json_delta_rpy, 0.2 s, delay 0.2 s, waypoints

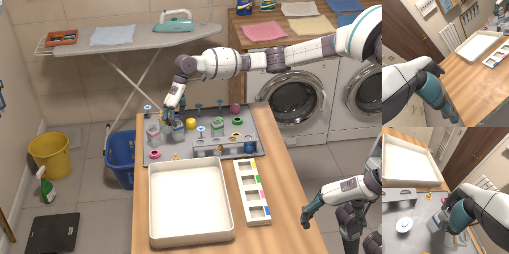R 713 -570 121, -1 0 -100, 88 47 -1, 33, tips 21 32 153, 33 84 155, 9 86 155. L 600 353 352, 1 0 -100, -87 50 0, 119, tips 21 14 152, 30 -130 154, 6 -130 154. Base. Camera 1194 942 1268, -27 -75 -60, -92 38 -6

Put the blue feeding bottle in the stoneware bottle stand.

{"right": {"position": {"x": -0.2, "y": -0.1, "z": 20.4}, "rotation": {"roll": 0.0, "pitch": -0.3, "yaw": 0.3}, "grip": 0.14, "thumb": {"thumb_x": 1.4, "thumb_y": 14.4, "thumb_z": -2.8}, "index": {"index_x": -1.0, "index_y": -7.7, "index_z": -1.4}, "middle": {"middle_x": -0.1, "middle_y": -8.8, "middle_z": -3.5}}, "left": {"position": {"x": 0.0, "y": -0.1, "z": -0.1}, "rotation": {"roll": -0.1, "pitch": 0.1, "yaw": 0.4}}, "base": {"forward": 0.0, "left": 0.1, "turn_left": 0.0}}
